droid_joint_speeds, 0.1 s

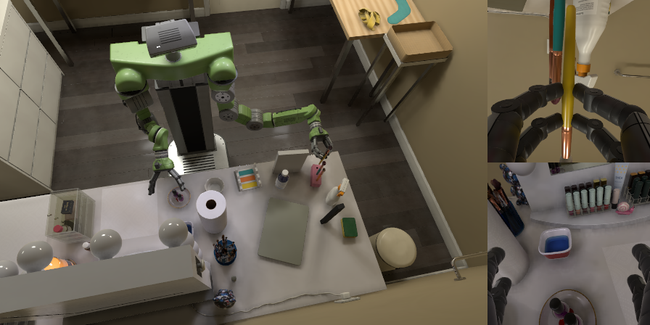R joints -22 -48 65 121 130 98 -97, 473 -126 181, 86 -1 -51, -8 -99 -12, 126, tips 18 -74 147, 18 74 147, -18 74 147, -18 -74 147. L joints 79 8 35 67 116 -97 -127, 417 652 178, 100 -1 0, 1 100 -4, 5, tips 18 10 146, 18 -12 147, -18 -12 146, -18 9 146. Torso joints 542. Base. Camera 990 93 1472, -42 11 -90, 18 98 3

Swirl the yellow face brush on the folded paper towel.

[0.01, 0.00, 0.00, 0.00, 0.01, 0.00, 0.00, 0.00, 0.000, 0.000, 0.000, 0.000, 0.000, 0.000, 0.000, 0.000, 0.000, 0.000, 0.000, 0.000, 0.00, 0.24, 0.40, 0.05, -0.04, -0.55, 1.05, 1.00, 0.000, 0.000, 0.000, 0.000, 0.000, 0.000, 0.000, 0.000, 0.000, 0.000, 0.000, 0.000, 0.000, 0.000, 0.000, 0.00]
